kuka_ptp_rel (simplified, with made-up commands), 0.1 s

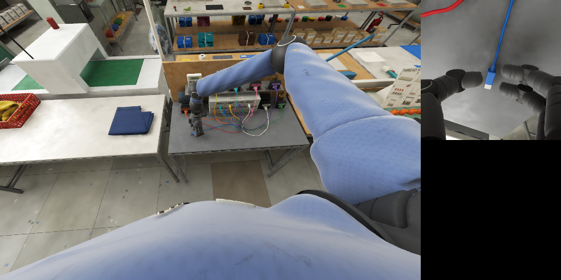R joints 84 12 -120 87 -53 -1 -41, 723 67 26, -4 12 -99, -89 -45 -2, 24, tips 0 -23 159, 15 23 160, -15 23 160. Torso joints 878. Base. Camera 127 -8 878, 52 -3 -85, -6 -100 0

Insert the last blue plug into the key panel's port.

PTP_REL {A1 -0.27, A2 -0.08, A3 -0.08, A4 -0.21, A5 0.15, A6 -0.15, A7 -0.12}
GRIP(17.6)
SET_index({index_x 0.0, index_y -1.8, index_z 0.0})
SET_middle({middle_x 0.0, middle_y -1.8, middle_z 0.0})
